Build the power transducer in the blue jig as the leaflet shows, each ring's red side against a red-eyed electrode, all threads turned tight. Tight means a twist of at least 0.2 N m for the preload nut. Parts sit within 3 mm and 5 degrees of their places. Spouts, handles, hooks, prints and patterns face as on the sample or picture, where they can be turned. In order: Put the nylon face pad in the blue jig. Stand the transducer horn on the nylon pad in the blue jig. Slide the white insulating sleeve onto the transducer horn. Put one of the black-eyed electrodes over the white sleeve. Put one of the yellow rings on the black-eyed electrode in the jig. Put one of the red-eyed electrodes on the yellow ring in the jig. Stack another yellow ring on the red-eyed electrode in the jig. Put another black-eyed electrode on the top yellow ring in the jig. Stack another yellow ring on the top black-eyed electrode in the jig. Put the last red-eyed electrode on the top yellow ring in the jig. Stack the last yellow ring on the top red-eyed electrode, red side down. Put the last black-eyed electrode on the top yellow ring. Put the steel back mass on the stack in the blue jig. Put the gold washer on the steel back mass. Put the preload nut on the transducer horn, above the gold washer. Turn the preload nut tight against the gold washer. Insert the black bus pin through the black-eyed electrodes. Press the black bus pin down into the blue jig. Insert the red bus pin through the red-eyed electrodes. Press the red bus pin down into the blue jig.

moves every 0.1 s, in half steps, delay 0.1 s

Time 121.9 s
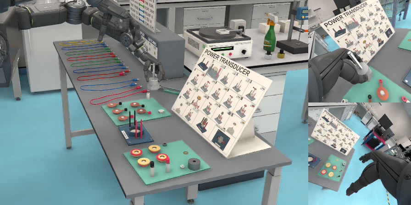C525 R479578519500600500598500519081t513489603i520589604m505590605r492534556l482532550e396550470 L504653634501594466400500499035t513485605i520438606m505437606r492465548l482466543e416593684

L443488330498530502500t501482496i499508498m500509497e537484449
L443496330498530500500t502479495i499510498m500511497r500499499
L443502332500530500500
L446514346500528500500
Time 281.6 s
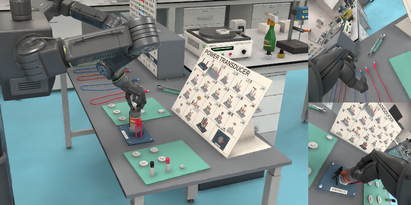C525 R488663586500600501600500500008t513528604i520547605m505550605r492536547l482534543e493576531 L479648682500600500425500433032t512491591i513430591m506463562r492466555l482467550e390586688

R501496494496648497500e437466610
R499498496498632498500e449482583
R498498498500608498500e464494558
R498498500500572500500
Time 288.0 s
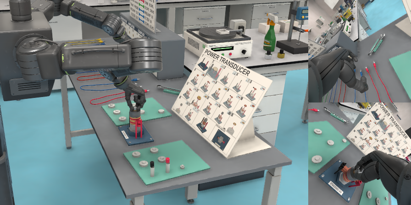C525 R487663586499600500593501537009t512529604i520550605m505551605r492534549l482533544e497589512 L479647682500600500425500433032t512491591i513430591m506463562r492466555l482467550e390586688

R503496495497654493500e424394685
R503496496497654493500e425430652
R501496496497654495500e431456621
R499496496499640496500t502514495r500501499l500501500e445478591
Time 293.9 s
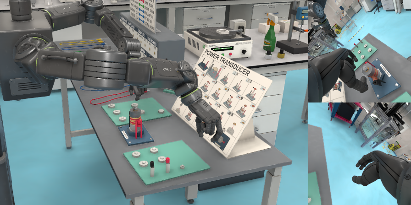C525 R545647505500600500587500451026t513520604i520559606m505559605r492534555l482533550e476581461 L487656589500600498465502594032t512491591i513430591m506463562r492466555l482467550e437588668

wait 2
Lt500500501i500499501m500500501
Lt501502505i501496506m499500507
Lt502508511i502489512m499495524
Lt501514511i504484511m499472538
Lt499516507i504486506m501452535
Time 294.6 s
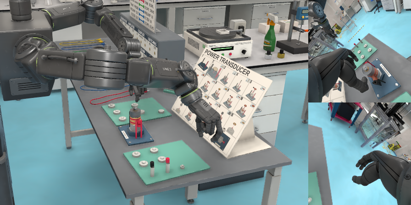C525 R545647505500600500587500451026t513520604i520559606m505559605r492534555l482533550e476581461 L487656589500600498465502594041t514496599i514422601m504462577r492466555l482467550e437588668

Lt500511503i503494502m502458520
Lt499505501i502499501m500470505
Lt500502500i502500500m500486500
Li502500500
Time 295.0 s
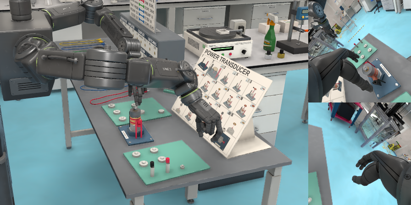C525 R545647505500600500587500451026t513520604i520559606m505559605r492534555l482533550e476581461 L487656589500600498465502594080t513510604i518411604m506417606r492466555l482467550e437588668

hold
Lt500496501i501503500m500505500
L498502502m500505500
L498510502500502498500
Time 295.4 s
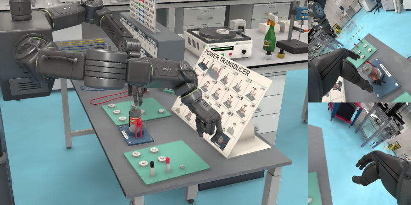C525 R545647505500600500587500451026t513520604i520559606m505559605r492534555l482533550e476581461 L487656589500600498465502594080t513509604i519414605m505411606r492466555l482467550e437588668

L498524502t500496501i500497499m500499500
L496540501t500492501i500498499m500502500r500500499l500500499
L496554501t499500500i501497499m500501500r500501500l500501500
L496560501t500498500i500496499m500502500r500501500
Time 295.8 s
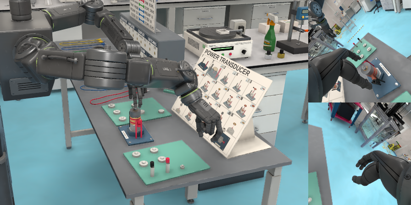C525 R545647505500600500587500451026t513520604i520559606m505559605r492534555l482533550e476581461 L487659589501600498466502594074t513503605i519419607m505414606r492466555l482467550e437590668

L498560502t500504499i501494498r500500501
L498550502t500501500e507526493
L498536502t500496501i500499500m500503500r500499499e505518495
L498522502t500501500i500499499m500500499r500499500e505508495
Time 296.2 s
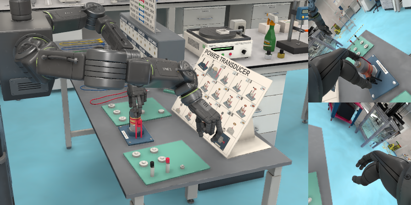C525 R545647505500600500587500451026t513520604i520559606m505559605r492534555l482533550e476581461 L487668589501600498466503594075t513504605i520416606m505416606r492466556l482468550e439596667

Li500500499
L498506502t500503499i500499499m500498500
Li500500499
Li500501500r500501500
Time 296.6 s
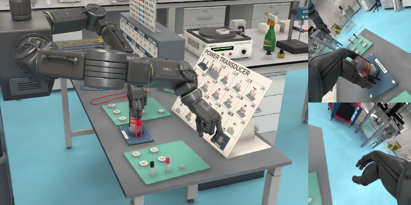C525 R545647505500600500587500451026t513520604i520559606m505559605r492534555l482533550e476581461 L487670589501600498466502594076t513504605i520415605m505416605r492466556l482468550e439596666

hold
hold
Lt500495500i500507501m500504500
Lt500490500i500512500m500510500
Lt500488500i500513500m500512500
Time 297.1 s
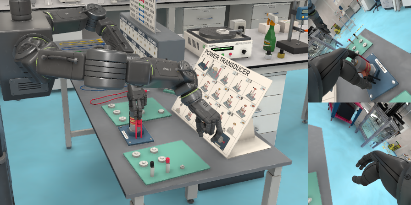C525 R545647505500600500587500451026t513520604i520559606m505559605r492534555l482533550e476581461 L487671589501600498466502594071t513502605i520419605m505418605r492467556l482468550e439596666

L496498501t500501500i500498500m500512500
Lt500498501i499500501m500499500
Lt500492501i499503501m500500499r500500498l500499498
Lm500501499l501500498
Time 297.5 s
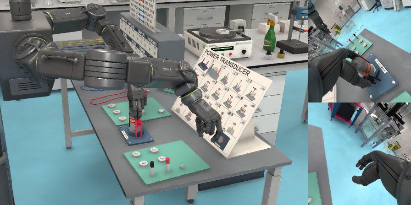C525 R545647505500600500587500451026t513520604i520559606m505559605r492534555l482533550e476581461 L487671589501600498466502594063t513498605i520422606m505422605r492467555l482467549e439596666

Lm500503500r500500497
Li500505500m500504500l501500498
Lr500500498
Lr500500498l500500498
Lt499494500r500500498l500500498
Lr500500498
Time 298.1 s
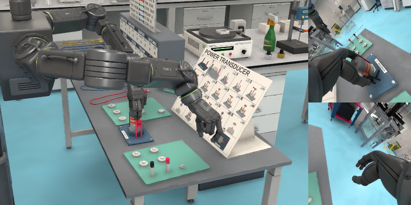C525 R545647505500600500587500451026t513520604i520559606m505559605r492534555l482533550e476581461 L487671589501600498466502594061t513497605i520423605m505422605r492467551l482467545e439596666

hold
Lr500500498l500499498
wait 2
Lt500497500i500503500m500502500
Lt500499500i500501500m500501500r500500501l500500501
Lt500501500i500499500m500499500
Lt500502500i500498500m500498500
Lt500502500i500498500m500498500
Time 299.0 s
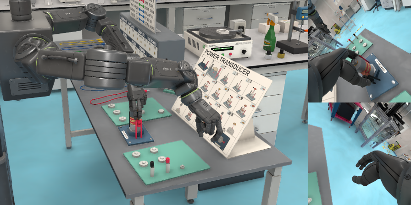C525 R545647505500600500587500451026t513520604i520559606m505559605r492534555l482533550e476581461 L487671589501600498466502594064t513498605i520421605m505421605r492467549l482466544e439596666

Lt500503500i500498500m500497500
Lt500503500i500496500m500496500
Li500497500m500497500
hold
Lt500502500m500499500r500500502l500500501
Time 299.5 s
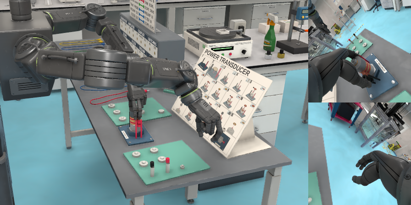C525 R545647505500600500587500451026t513520604i520559606m505559605r492534555l482533550e476581461 L487670589501600498466502594072t513502605i520417605m505417605r492467550l482466544e439596666

Lt500502500r500500503
Lt500503500l500501504
hold
Lr500500502
hold
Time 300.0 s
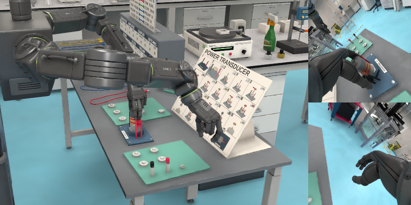C525 R545647505500600500587500451026t513520604i520559606m505559605r492534555l482533550e476581461 L487670589501600498466502594076t513505605i520417605m505416605r492467553l482467548e439596666

L498494502l500500501
L498484502r500499502l501500502
L498464500
L496444499
L496428499
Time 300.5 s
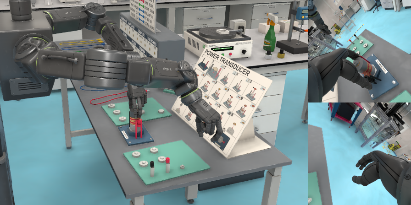C525 R545647505500600500587500451026t513520604i520559606m505559605r492534555l482533550e476581461 L487666589501600498466502594076t513505605i520417605m505416605r492466555l483467550e438594667

L498426502
L498440502
L498458502
hold
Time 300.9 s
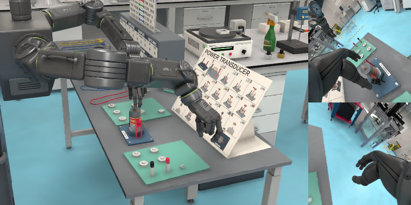C525 R545647505500600500587500451026t513520604i520559606m505559605r492534555l482533550e476581461 L487657589501600498466502594076t513505605i520417605m505416605r492466556l483467550e437590668

hold
hold
hold
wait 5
R493498505500496500500 L494484509500498500500e493486505
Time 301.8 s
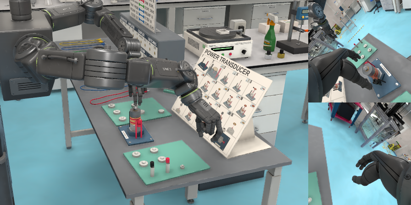C525 R545647505500600500587500451026t513520604i520559606m505559605r492534555l482533550e476581461 L487656589501600498466502594076t513505605i520417605m505416605r492466556l483467550e437589668

R490498510500488500500 L491468523500494500500
R478498526500472500500e491518486 L480454557500486500500
R465496544500452500500e484526478 L471450594500476500500
R451498563500432500500e477532471 L457462632500468502500
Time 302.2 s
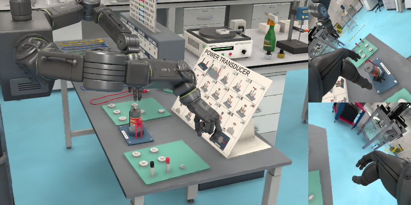C525 R544647507500600500591500458026t513520604i520559606m505559605r492534555l482533550e475582460 L485651594501600498462502593076t513505605i520417605m505416605r492466556l483467550e434586670

R441496578500416500500e475536471 L450476657500462502500
R438496585500406500500 L447490671502458502500
R435498589500400500500 L446496677502456502500
R435498589502398498500 L446500679502456502500e340520547
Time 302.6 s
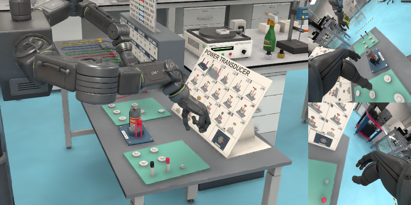C525 R535647518500600499600500500026t513520604i520559606m505559605r492534555l482533550e471587456 L479647617501600498444502583076t513505605i520417605m505416605r492466556l483467550e414584682

R435498589502398498500 L446500679502456502500
R433498589502400500500 L448500667504458503500
R433498591502400500500 L452500649504462503500
R435498591502398500500e524484523 L463502613504472503500
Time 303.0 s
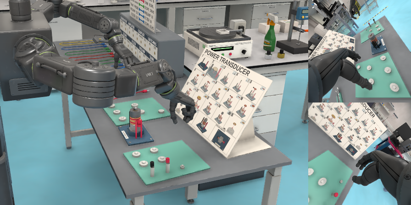C525 R526647532500600499586501551026t513520604i520559606m505559605r492534555l482533550e470589455 L471647644501600499427502568076t513505605i520417605m505416605r492466556l483467550e390588689

R435498591502398500500 L475502574502482502500
R437498589502398500500 L486502540502490500500
R437498589502400500500
R435498589502400500500
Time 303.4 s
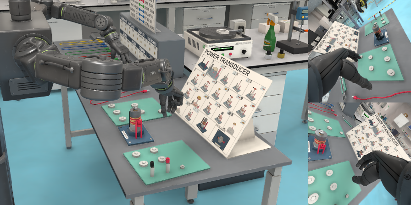C525 R516647546500600499547501588026t513520604i520559606m505559605r492534555l482533550e474586459 L467647656500600499420501561076t513505605i520417605m505416605r492466556l483467550e379591689

R435498591504400501500 L498498502
R433498591504398501500e560498579
R432498592502398502500
R433498591502398502500
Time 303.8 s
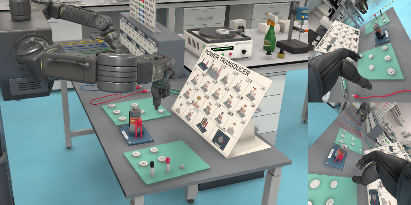C525 R506647560501600499496501600026t513520604i520559606m505559605r492534555l482533550e482585468 L467647656501600500420500560076t513505605i520417605m505416605r492466556l483467550e378591689

R432500592502398502500
R433504591502398502500
R433512589502400500500e550526628
R439530582502408500500e540528626
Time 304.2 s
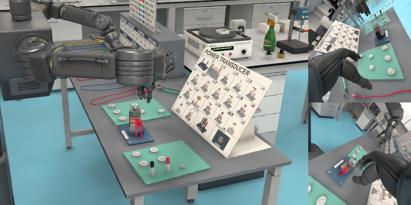C525 R496648574500600499445501583026t513520604i520559606m505559605r492534555l482533550e491587484 L467647656500600500420500560076t513505605i520417605m505416605r492466556l483467550e378591689

R445544571502420500500
R459546551502442500500
R473538531502462500500
R485522515
